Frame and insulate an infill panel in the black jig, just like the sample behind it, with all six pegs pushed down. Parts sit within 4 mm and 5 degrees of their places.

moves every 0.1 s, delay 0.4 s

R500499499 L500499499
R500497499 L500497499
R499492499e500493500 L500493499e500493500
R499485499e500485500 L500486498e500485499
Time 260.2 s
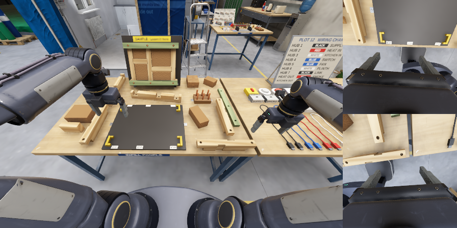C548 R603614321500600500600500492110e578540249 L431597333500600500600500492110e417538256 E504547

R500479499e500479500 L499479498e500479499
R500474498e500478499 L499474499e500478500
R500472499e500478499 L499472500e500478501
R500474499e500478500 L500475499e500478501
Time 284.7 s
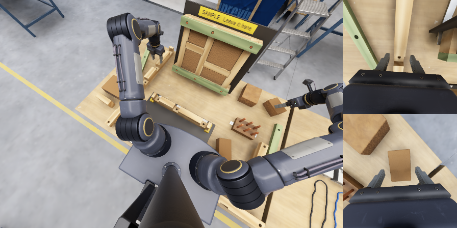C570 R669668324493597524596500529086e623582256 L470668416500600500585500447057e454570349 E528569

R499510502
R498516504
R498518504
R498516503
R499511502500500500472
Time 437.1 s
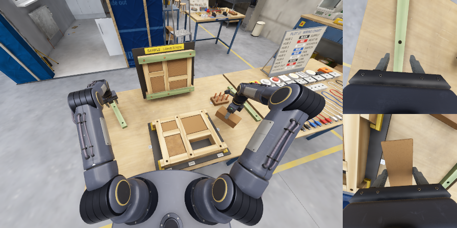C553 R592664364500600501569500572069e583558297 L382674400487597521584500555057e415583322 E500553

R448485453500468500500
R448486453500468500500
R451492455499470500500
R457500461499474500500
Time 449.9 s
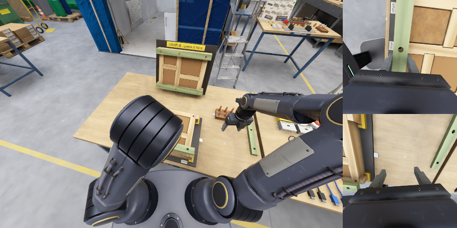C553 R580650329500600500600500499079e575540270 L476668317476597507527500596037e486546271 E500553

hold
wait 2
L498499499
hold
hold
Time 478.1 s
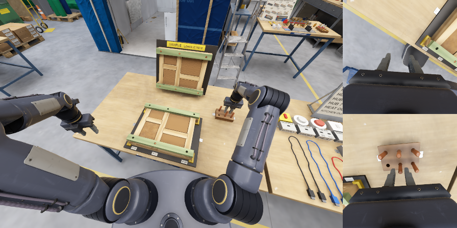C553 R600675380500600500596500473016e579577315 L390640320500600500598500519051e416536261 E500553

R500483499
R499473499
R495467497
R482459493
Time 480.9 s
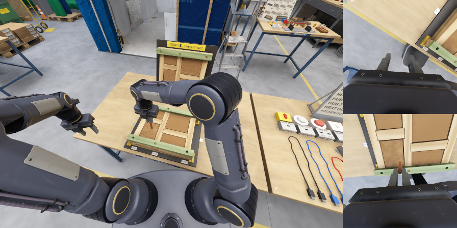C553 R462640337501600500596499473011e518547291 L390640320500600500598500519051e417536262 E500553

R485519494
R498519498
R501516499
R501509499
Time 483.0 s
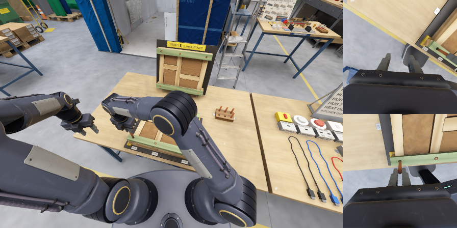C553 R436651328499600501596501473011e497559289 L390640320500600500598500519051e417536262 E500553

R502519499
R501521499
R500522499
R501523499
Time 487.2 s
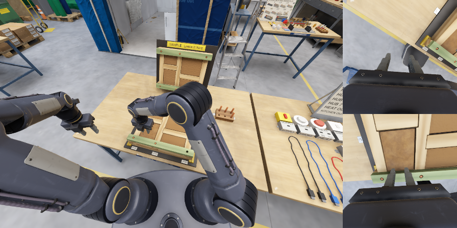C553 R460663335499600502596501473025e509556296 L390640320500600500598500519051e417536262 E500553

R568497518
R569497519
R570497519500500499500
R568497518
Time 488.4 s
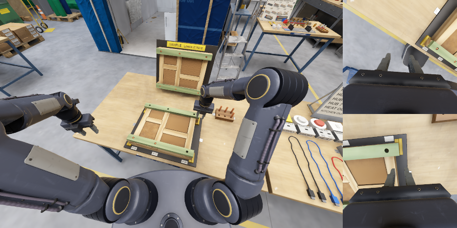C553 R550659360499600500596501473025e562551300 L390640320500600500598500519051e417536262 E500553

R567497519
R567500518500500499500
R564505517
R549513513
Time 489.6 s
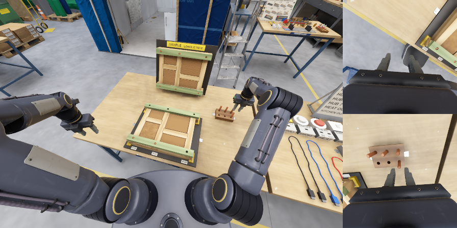C553 R612667377500600500596500473025e584576311 L390640320500600500598500519051e416536262 E500553

hold
hold
R498499500
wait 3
R499504498
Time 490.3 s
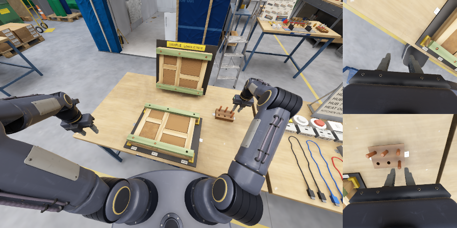C553 R612667377500600500596500473025e584575311 L390640320500600500598500519051e416536262 E500553

R499509498
R499514499
R499515499
R499513499
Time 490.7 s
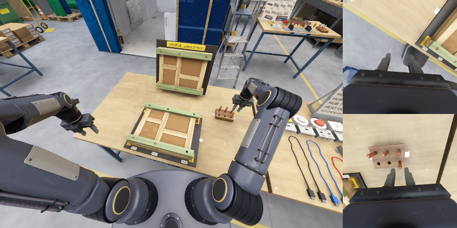C553 R611667377500600500596500473025e584575311 L390640320500600500598500519051e416536262 E500553

R499509499500500500481
R500505499
hold
hold
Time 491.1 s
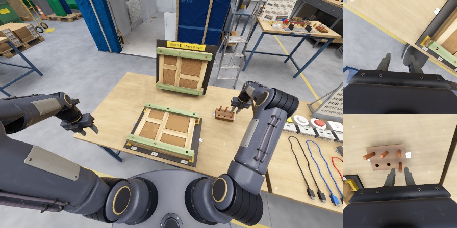C553 R611673377500600500596500473025e585578312 L390640320500600500598500519051e416536262 E500553

hold
hold
R500498499500500500495
R500492499500500500495
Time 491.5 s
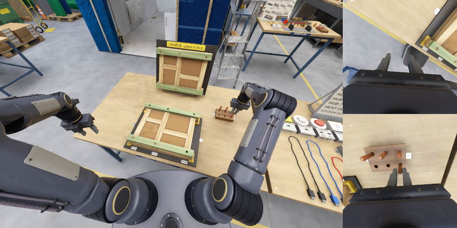C553 R611675377500600500596500473011e585579313 L390640320500600500598500519051e416536262 E500553

R499485499
R498477498
R494472494
R481469485
R467471473
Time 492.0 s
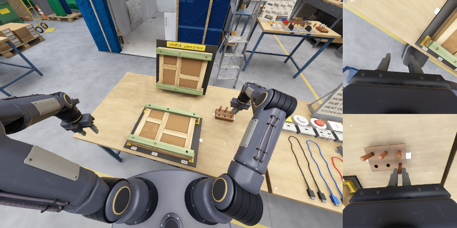C553 R611673377500600500596500473011e584578312 L390640320500600500598500519051e416536262 E500553

R457477465
R452482461
R448485459
R447485458
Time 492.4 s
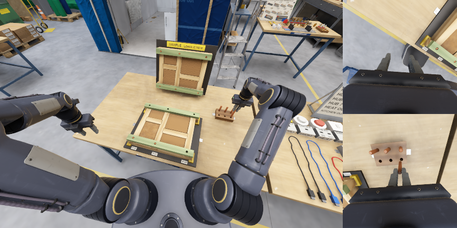C553 R605662373500600500596500473011e581565305 L390640320500600500598500519051e416536261 E500553

R448486458
R448486458
R449487459
R448486459
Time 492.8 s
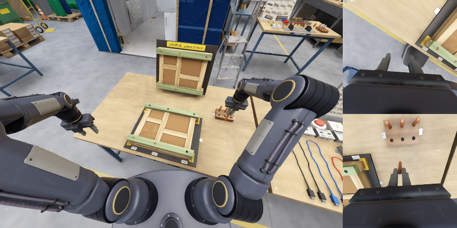C553 R585655358500600501596500473011e573549292 L390640320500600500598500519051e417536262 E500553

R449486459
R449486459
R449487459
R449487460
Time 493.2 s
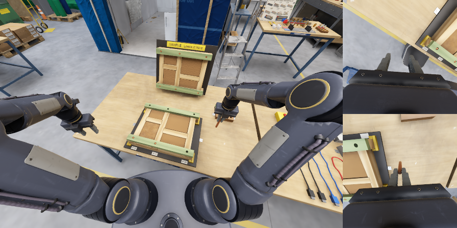C553 R563649341500600501596500473011e568540278 L390640320500600500598500519051e417536262 E500553

R448487459500500501500
R450490460
R453497462
R462505469
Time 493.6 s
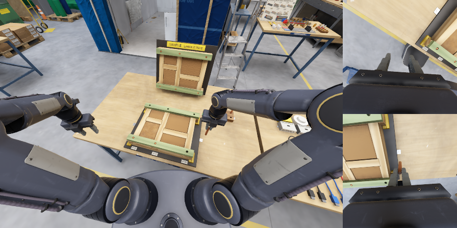C553 R541644324500600501596500473011e566536267 L390640320500600500598500519051e417536262 E500553

R476513481
R490517492
R497517498
R500515499
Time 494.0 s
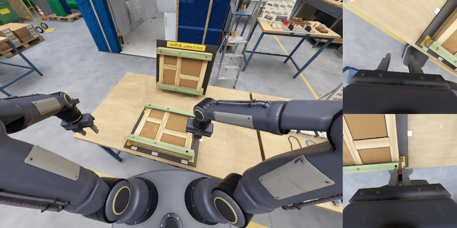C553 R521641309500600501596500473011e563534264 L390640321500600500598500519051e417536262 E500553

R501508499
hold
hold
hold
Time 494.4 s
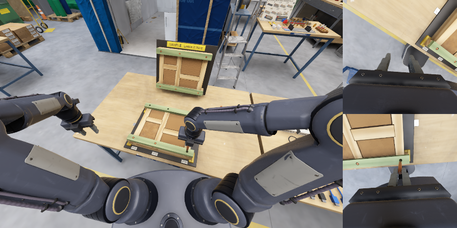C553 R517648305500600500596500473011e559535269 L390640321500600500598500519051e417536262 E500553

hold
hold
hold
R501500499
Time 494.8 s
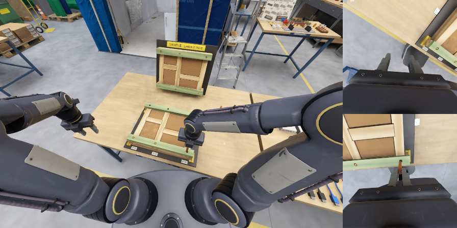C553 R517649305500600500596500473011e559535269 L390640321500600500598500519051e417536262 E500553

hold
R501500499
R501500499
hold
R501500499
R502502499
R503505498
R502506498500500501500
R501506498
R501507499
R501509499
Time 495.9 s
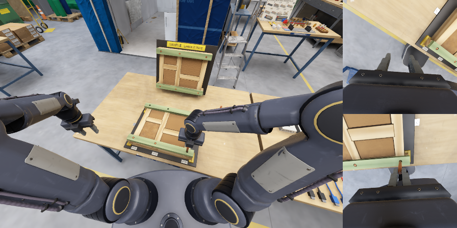C553 R517651305500600500596501473011e558535270 L390640321500600500598500519051e417536262 E500553

R500513499
R499517499
R499520499
R500522499
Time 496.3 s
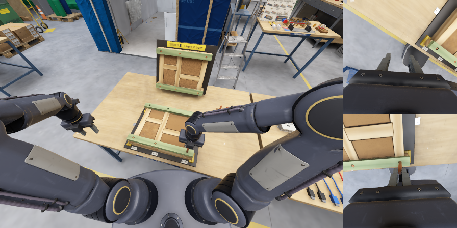C553 R518654305499600500596501473011e557535273 L390640321500600500598500519051e417536262 E500553

R501522499
R501522499
R501517499
R501512499
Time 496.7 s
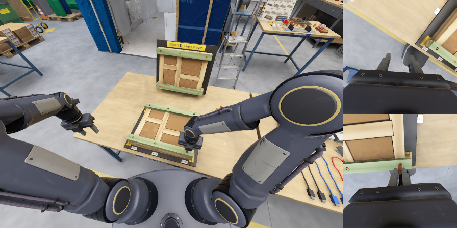C553 R517662305499600500596501473011e551537280 L390640321500600500598500519051e417536262 E500553

R501505499
hold
hold
R501500499500500500510
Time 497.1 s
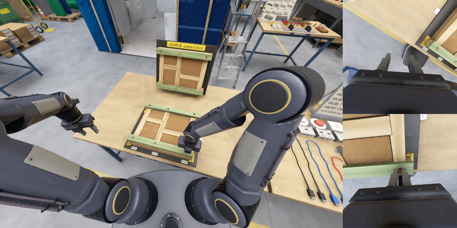C553 R517670305499600500596501473011e545540287 L390640320500600500598500519051e417536262 E500553

R501500499500500500508
hold
hold
R500497499
R500492499
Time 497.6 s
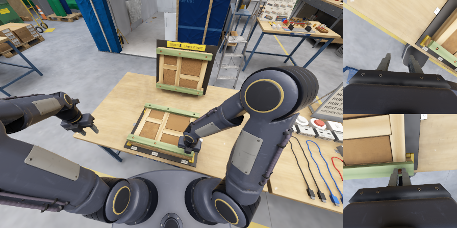C553 R517671305499600500596501473011e544540287 L390640320500600500598500519051e417536262 E500553

R501490499501500500488
R501492500
R501496500500500500500
hold
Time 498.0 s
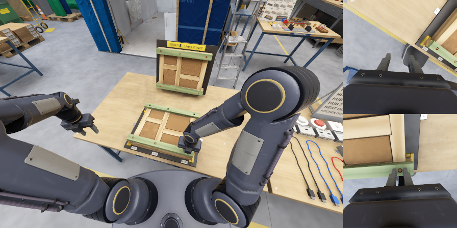C553 R517669305499600500596501473019e546540286 L390640320500600500598500519051e417536262 E500553

R501502499
R501507499
R501509499
R501508499
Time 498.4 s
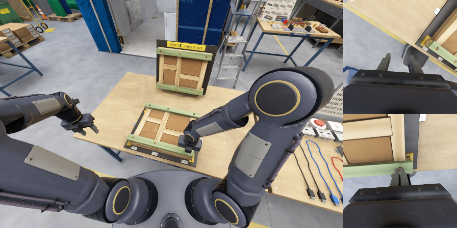C553 R517667306499600501596501473003e547539284 L390640320500600500598500519051e417536262 E500553

R500505499
hold
R501497500500500500522
R503491501e513497495
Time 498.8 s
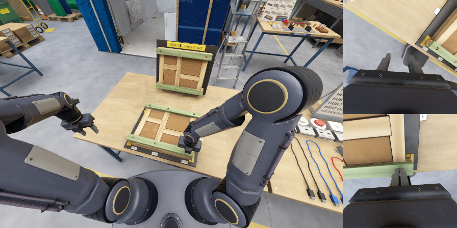C553 R518670306499600501596501473003e544540287 L390640320500600500598500519051e417536262 E500553

R510485510501500500500e523496491
R521482524502500500500
R532483538503500499500
R541488546504500499500
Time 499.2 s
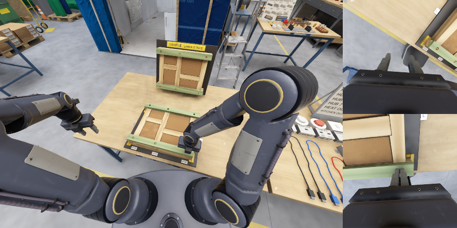C553 R518669306499600500596501473009e546540286 L390640320500600500598500519051e417536262 E500553

R545493550504500498500
R544495550504500498500
R543496551504500498500
R545496552505500498500
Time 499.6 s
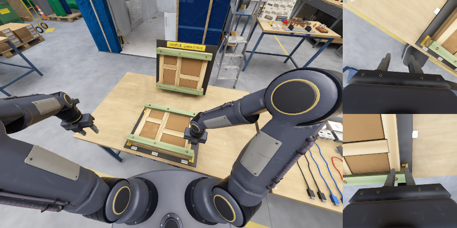C553 R527663318500600504596501474026e555539283 L390640321500600500598500519051e417536262 E500553

R544496551505500499500
R545495552505500499500
R543495551505500498500
R544496551505501498500
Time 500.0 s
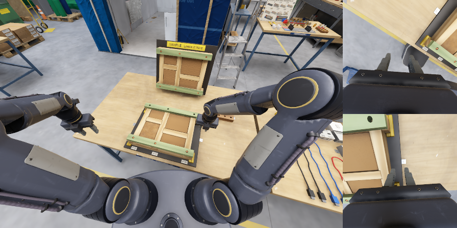C553 R546661339502600509596501473026e563542286 L390640320500600500598500519051e417536262 E500553

R544496551504501498500
R544496552504500499500
R543498551505500499500
R543501549505500498500
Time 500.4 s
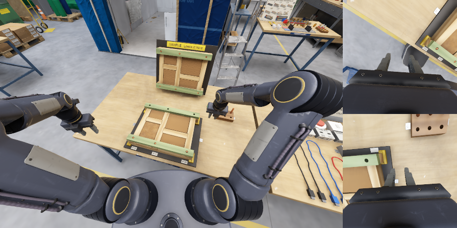C553 R565660361504599515596500474026e569548293 L390640320500600500598500519051e417536262 E500553

R534507540504500498500
R523515527503500499500
R512519514
R504517505
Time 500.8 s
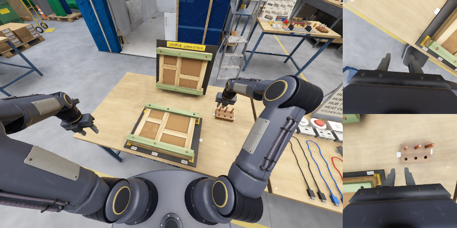C553 R586659385506598521596500473026e577562305 L390640320500600500598500519051e416536262 E500553

R500511500
hold
hold
R499499499
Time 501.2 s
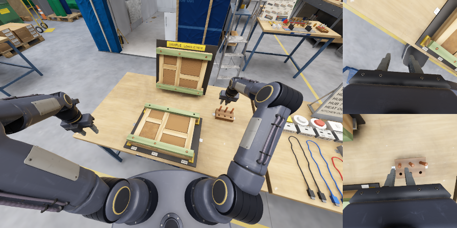C553 R593665392506597523596500473026e579569310 L390640320500600500598500519051e416536261 E500553

hold
hold
hold
hold
R500503500
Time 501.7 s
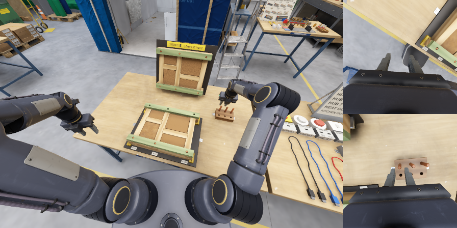C553 R592667392507597524596500473026e579571311 L390640320500600500598500519051e417536262 E500553

R500508501
R501513502
R501515503
R501513502
R500510501501500500481
hold
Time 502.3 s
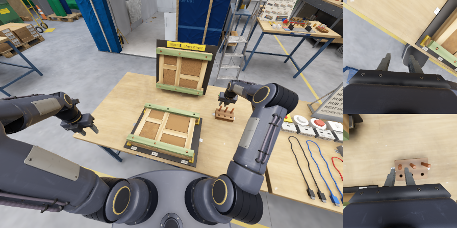C553 R592670393507597524596500473026e579573313 L390640320500600500598500519051e417536262 E500553

R500501499
hold
R500500499
hold
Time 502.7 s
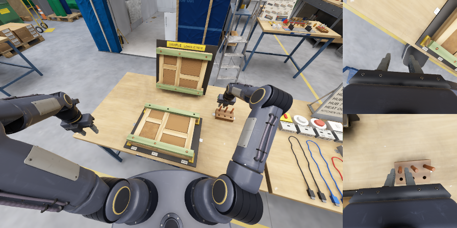C553 R593675394507597524596500473026e579576314 L390640320500600500598500519051e416536262 E500553

R500499499500500500495
R500493499500500500495
R500485499
R498476499
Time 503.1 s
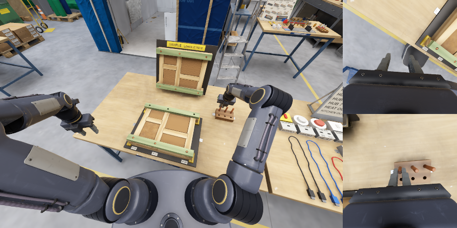C553 R593675394507597524596500473011e579576314 L390640320500600500598500519051e417536262 E500553

R494471499
R477470497
R460471496
R446476494e477480495
R438479494
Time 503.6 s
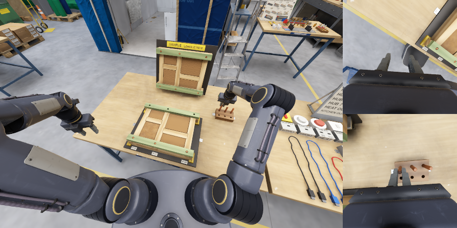C553 R592668394507597524596500473011e578571312 L390640320500600500598500519051e416536262 E500553

R436483493
R437484493
R435485493
R437485494
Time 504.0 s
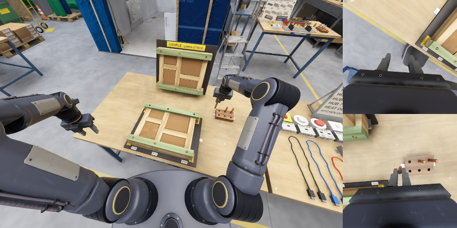C553 R574657393507597525596500473011e569562309 L390640320500600500598500519051e417536262 E500553

R437485494
R436485494
R435485493
R436485493
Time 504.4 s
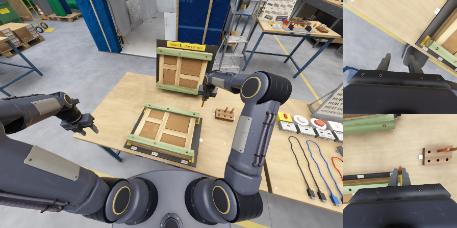C553 R547651391507597525596500473011e556557308 L390640320500600500598500519051e417536262 E500553

R435485493
R438488494
R444496494
R452504494
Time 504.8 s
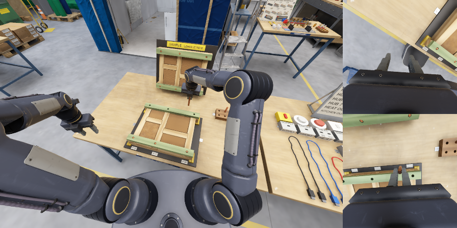C553 R520645389507597524596500473011e541556308 L390640320500600500598500519051e417536262 E500553

R472512496
R489517498
R500517499
R502514499
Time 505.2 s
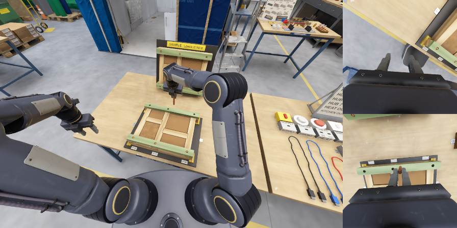C553 R495642387507597524596500473011e527559309 L390640320500600500598500519051e417536262 E500553

R501507499
R501502499
hold
hold
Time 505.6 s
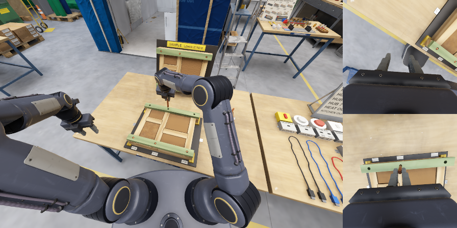C553 R490648386507597524596500473011e525562310 L390640320500600500598500519051e417536261 E500553

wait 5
R502501499
R502503499
R502505499
R502506499
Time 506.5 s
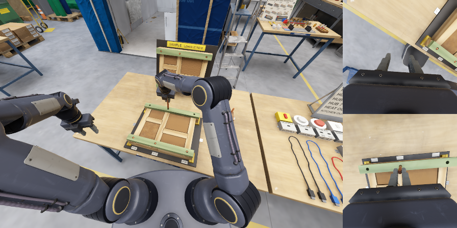C553 R490650386507597524596500473011e525562311 L390640320500600500598500519051e417536262 E500553

R501506499
R501508499
R501513499
R501517499
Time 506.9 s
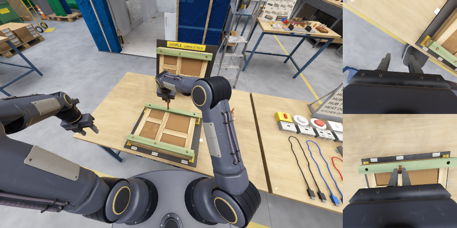C553 R490652386507597524596500473011e525563311 L390640320500600500598500519051e417536262 E500553

R500520499
R500521499e500510508
R501522498e500511508
R502521499e499510506
